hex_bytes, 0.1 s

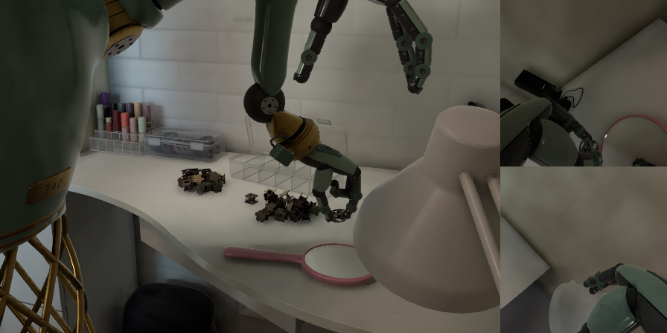R 96 61 451, 0 100 0, 94 0 -33, 81, tips 13 -10 103, 18 89 104, 3 90 105. L 133 294 684, 9 100 3, -98 9 -20, 6, tips 13 -26 104, 13 -52 105, 6 -37 55. Camera 1121, 0 31 95, 100 -1 0

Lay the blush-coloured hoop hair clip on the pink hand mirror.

80280480280080080000080080080080080080080080080085581A852800800800FFF800800800800800800800800800
